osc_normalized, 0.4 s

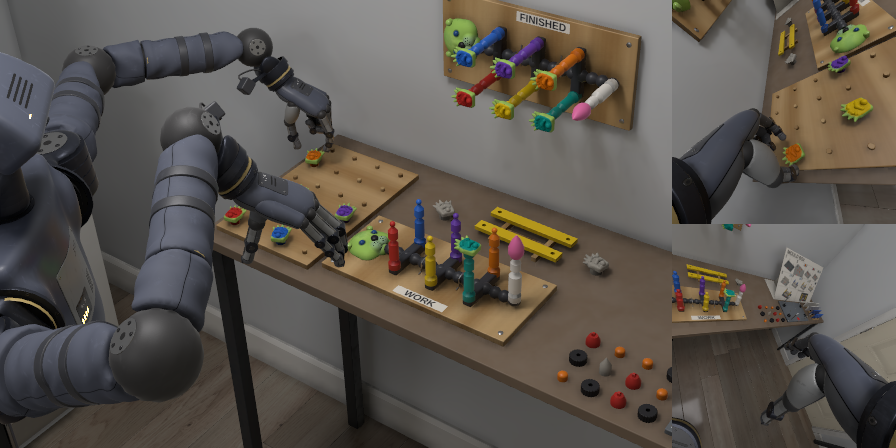R 432 -88 324, 0 0 -100, 100 0 0, 96, tips 15 -12 123, 21 106 124, 4 106 125, -13 107 122, -28 104 102. L 463 607 59, 0 0 -100, -94 34 0, 28, tips 15 -17 125, 15 -76 125, 6 -44 74, -10 -41 66, -21 -39 59. Base. Camera 485 -1261 1205, 1 81 -58, 100 -5 -7

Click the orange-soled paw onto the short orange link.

[0.000, 0.000, 0.000, 0.000, 0.000, 0.000, -1.00, 0.000, 0.000, 0.000, 0.000, 0.000, 0.000, 0.000, 0.000, 0.000, 0.000, 0.000, 0.000, 0.000, 0.000, 0.000, 0.001, 0.003, -0.111, 0.000, 0.000, 0.000, 0.60, -0.001, -0.042, 0.000, 0.000, 0.031, 0.000, 0.000, 0.000, 0.000, 0.000, 0.000, 0.000, 0.000, 0.000, 0.000, 0.000, 0.000, 0.000]
